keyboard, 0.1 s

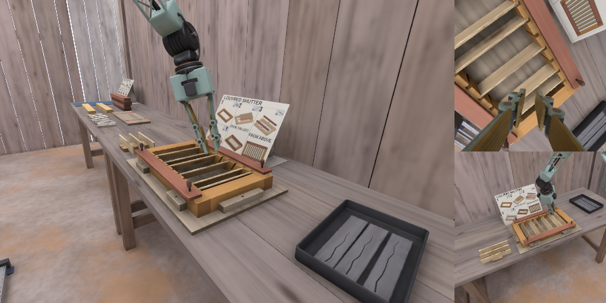R -49 245 733, 28 95 -14, 95 -29 -11, 23. Camera 388, 1 34 94, 100 -3 0

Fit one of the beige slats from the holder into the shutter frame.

> a19 w15 q2
